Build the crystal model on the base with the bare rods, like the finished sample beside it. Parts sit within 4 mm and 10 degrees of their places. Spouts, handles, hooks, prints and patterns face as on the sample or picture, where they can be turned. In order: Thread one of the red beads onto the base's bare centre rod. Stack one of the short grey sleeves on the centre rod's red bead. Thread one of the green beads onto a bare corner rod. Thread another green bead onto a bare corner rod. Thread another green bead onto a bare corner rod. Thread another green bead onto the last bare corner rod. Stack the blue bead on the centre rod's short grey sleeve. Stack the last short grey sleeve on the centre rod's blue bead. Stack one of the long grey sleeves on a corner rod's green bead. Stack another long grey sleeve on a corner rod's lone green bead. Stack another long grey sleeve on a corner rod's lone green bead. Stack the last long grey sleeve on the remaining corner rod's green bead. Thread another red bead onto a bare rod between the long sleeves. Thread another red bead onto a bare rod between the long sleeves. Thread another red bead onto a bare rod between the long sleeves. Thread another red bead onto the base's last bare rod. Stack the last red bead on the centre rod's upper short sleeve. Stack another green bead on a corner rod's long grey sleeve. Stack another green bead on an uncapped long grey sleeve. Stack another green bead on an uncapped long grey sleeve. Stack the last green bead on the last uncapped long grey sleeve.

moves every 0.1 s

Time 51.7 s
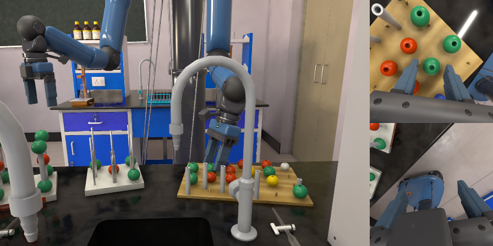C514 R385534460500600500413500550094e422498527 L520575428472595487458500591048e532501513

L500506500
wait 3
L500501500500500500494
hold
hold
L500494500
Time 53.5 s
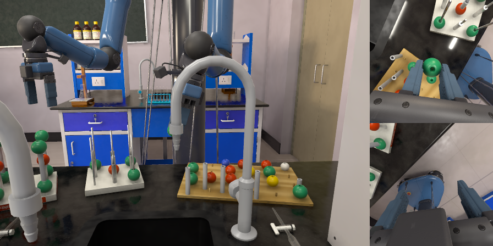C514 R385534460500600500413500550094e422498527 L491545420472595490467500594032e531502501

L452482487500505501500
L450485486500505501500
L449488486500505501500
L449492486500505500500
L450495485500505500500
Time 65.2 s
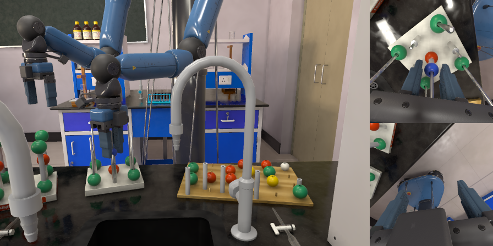C514 R385534460500600500413500550094e422498527 L450562422500600500547500588033e506493478

L500472500
L501463500
L504464500
L509470499500499501500
L522478497501499502500
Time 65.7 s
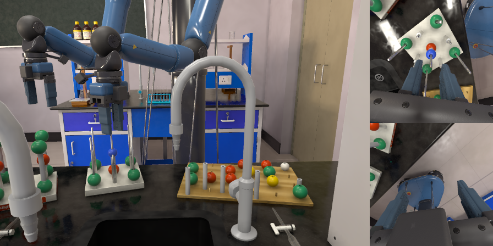C514 R385534460500600500413500550094e422498527 L451546422500600500547500588033e508494479

L535485496502499502500
L544493494502499502500
L550500493502499503492
L551505493502498503500
L551507493502498503500
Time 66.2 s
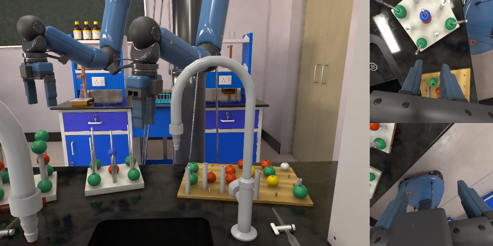C514 R385534460500600500413500550094e422498527 L476542418493600503544500590033e520498484

L550509494501499503500
L550511494501498503500
L550512493502498503500
L550512493502499502500
L550513493501499502500
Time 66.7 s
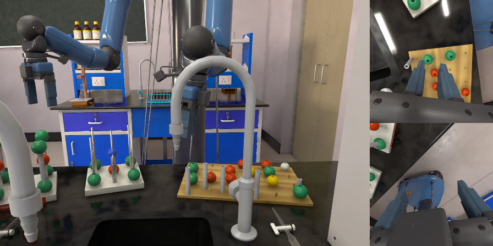C514 R385534460500600500413500550094e422498527 L504548415487599506542500591025e529500488

L550514493501498503500
L549514494501498503500
L549514493501499502500
L549514493501499502500
L549515493501498503500
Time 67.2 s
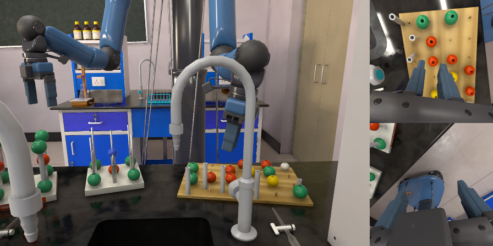C514 R385534460500600500413500550094e422498527 L531556411480598508539500592025e535500486

L549515493501498503500
L549515493502499502500
L549515493502499502500
L549515493501498503500
L546514493501498503500
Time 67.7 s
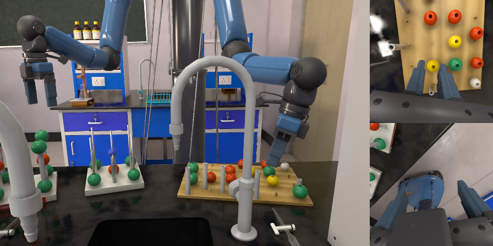C514 R385534460500600500413500550094e422498527 L558564407473596510536500593025e545496475

L541512494501499502500
L529508496
L518505498500499500500
L508502499
L502500500500500500500
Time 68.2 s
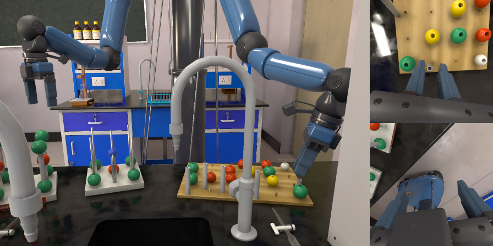C514 R385534460500600500413500550094e422498527 L573569405471595511534500594025e553491467

hold
hold
L500507499
L501515499
L501517499
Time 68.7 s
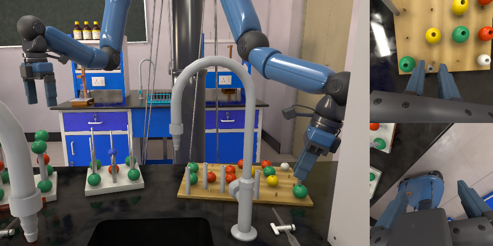C514 R385534460500600500413500550094e422498527 L573571405471595511535500594025e554489465

L500516499500500500483
L499511500
L500506500
hold
hold
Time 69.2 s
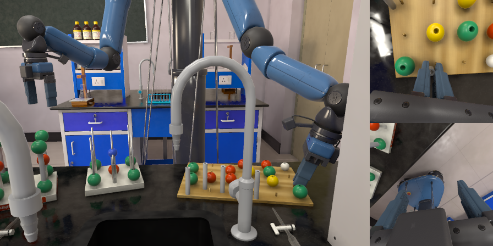C514 R385534460500600500413500550094e422498527 L573577405471595511535500594011e556487462

L500500501500500500496
hold
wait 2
L499494501
L499486501
L494478501
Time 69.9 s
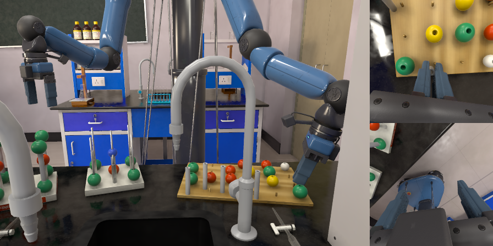C514 R385534460500600500413500550094e422498527 L573576405471595511535500594011e555489464

L487473502
L474472503
L462472505500500500500
L455475507
L453479507
